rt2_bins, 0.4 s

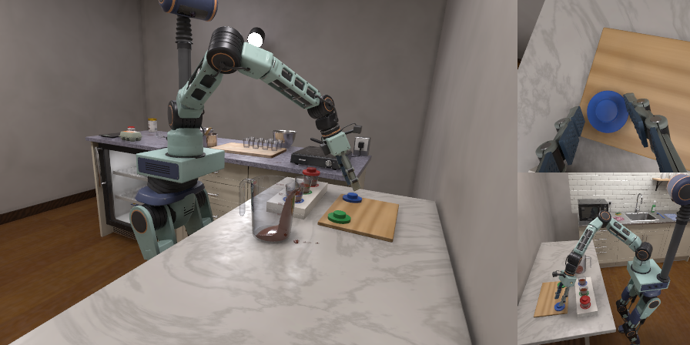R 623 166 80, 42 22 -88, 47 -88 0, 56. Base. Camera 761 -850 351, -43 87 -25, 89 45 4

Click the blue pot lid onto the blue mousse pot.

0 135 131 101 128 128 128 166 128 128 128
